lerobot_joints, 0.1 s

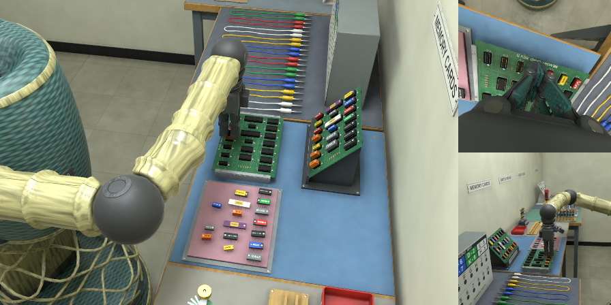R joints 104 -8 94 100 104 90 -96, 452 351 56, 0 0 -100, -40 92 0, 0. Torso joints 468. Camera 989 -457 911, -40 60 -69, 83 55 0
{"j1.pos": 104.2, "j2.pos": -7.5, "j3.pos": 94.0, "j4.pos": 99.8, "j5.pos": 104.1, "j6.pos": 89.6, "j7.pos": -95.9, "grip.pos": 0, "t1.pos": 467.6}

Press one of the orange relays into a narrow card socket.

{"j1.pos": 103.4, "j2.pos": -7.7, "j3.pos": 92.9, "j4.pos": 100.0, "j5.pos": 103.2, "j6.pos": 88.8, "j7.pos": -95.9, "grip.pos": 0, "t1.pos": 467.2}
